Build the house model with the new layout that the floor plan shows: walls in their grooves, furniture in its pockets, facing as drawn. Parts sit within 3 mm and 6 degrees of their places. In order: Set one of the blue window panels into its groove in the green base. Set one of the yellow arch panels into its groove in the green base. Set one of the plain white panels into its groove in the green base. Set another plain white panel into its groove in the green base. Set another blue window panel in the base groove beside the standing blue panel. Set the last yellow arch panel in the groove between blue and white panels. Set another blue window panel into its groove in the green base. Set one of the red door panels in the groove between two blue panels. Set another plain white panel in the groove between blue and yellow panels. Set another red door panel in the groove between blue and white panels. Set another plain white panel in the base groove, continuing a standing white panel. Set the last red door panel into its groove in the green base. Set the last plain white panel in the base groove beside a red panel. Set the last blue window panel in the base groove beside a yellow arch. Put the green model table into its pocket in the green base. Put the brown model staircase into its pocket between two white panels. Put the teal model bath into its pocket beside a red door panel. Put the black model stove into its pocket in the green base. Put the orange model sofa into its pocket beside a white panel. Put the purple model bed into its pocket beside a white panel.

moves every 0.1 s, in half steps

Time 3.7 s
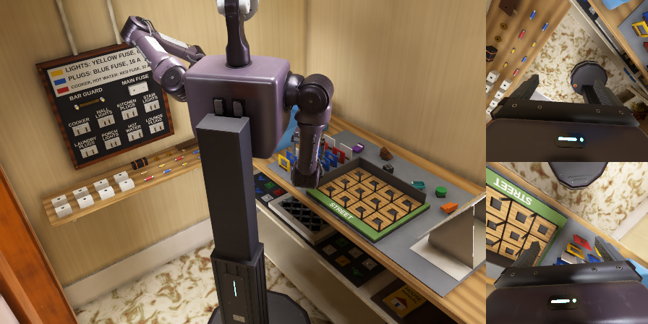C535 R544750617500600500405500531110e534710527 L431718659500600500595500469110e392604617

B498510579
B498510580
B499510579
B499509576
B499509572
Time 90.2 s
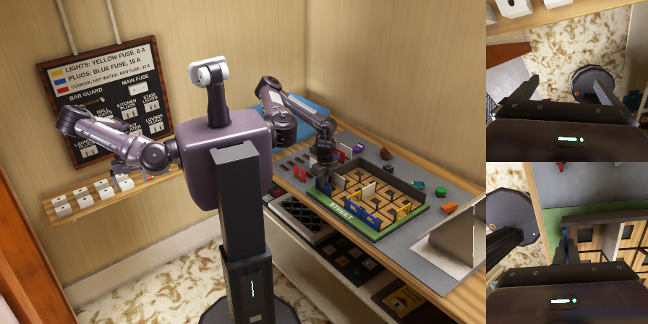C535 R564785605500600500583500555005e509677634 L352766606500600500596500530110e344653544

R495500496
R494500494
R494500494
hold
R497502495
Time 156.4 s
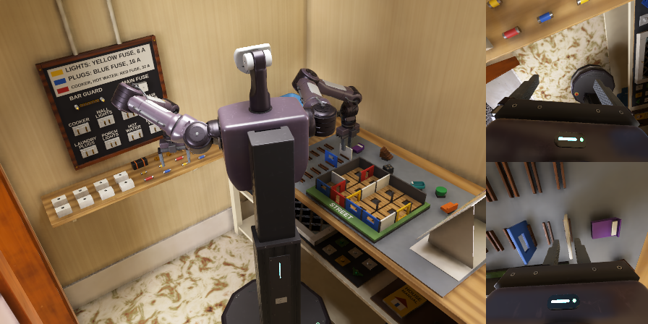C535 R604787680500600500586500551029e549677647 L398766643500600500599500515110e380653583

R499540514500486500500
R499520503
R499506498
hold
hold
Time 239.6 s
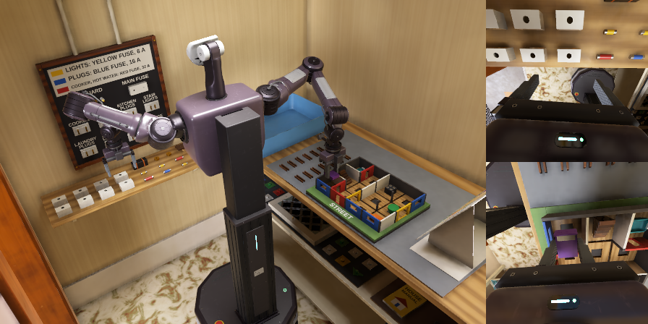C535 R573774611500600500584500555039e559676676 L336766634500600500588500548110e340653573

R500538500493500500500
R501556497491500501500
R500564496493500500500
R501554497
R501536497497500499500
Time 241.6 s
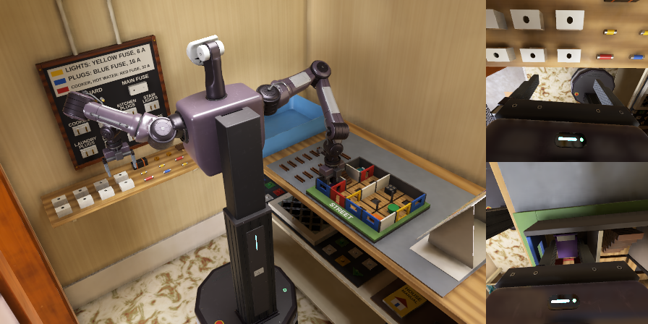C535 R573792611500600500584500555042e565679669 L336766634500600500588500548110e340653573

hold
hold
R500498500
R500488500
R499474498
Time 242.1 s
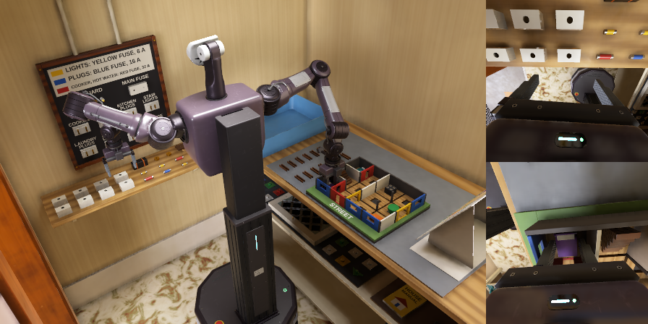C535 R573791611500600500584500555045e564678670 L336766634500600500588500548110e340653573

R501446497
R501420497
R499408498
R499404498e472484523
R501406497e476468518
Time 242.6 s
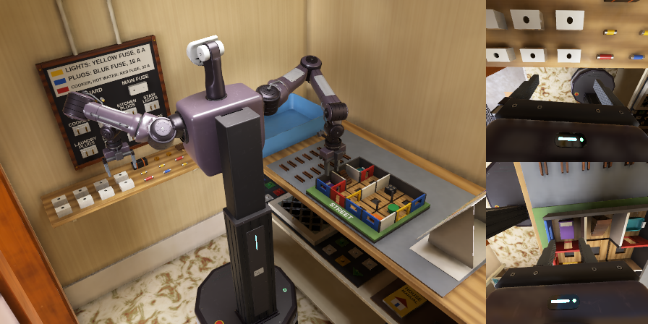C535 R573768611500600500584500555045e557675677 L336766634500600500588500548110e340653573

R501412497e479458512
R500436496e486468508
R498464497e491482505
R499486498
R502496499
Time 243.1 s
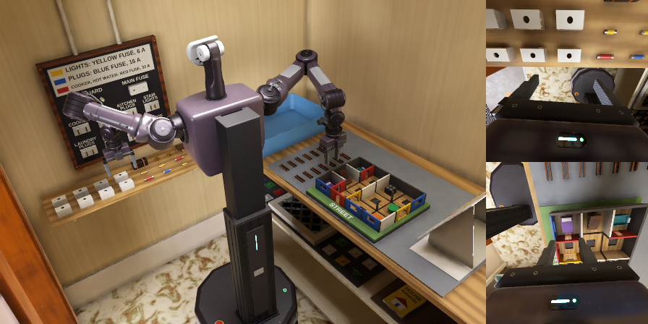C535 R573756611500600500584500555045e554668678 L336766634500600500588500548110e340653573

R501500497500500500500
R501500497
hold
hold
R501500497
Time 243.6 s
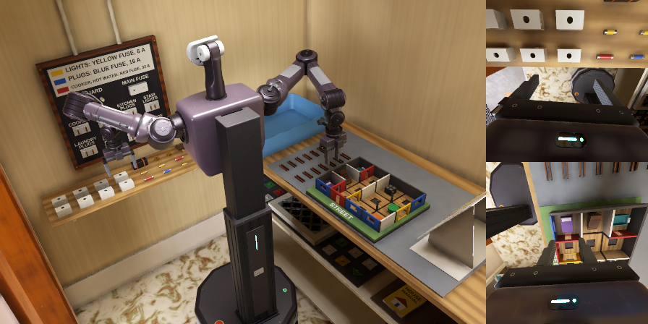C535 R573756611500600500584500555045e554668678 L336766634500600500588500548110e340653573

hold
hold
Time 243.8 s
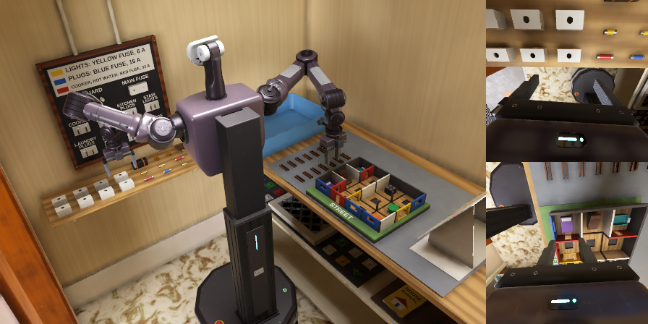C535 R573756611500600500584500555045e554668678 L336766634500600500588500548110e340653573

R501500497
done
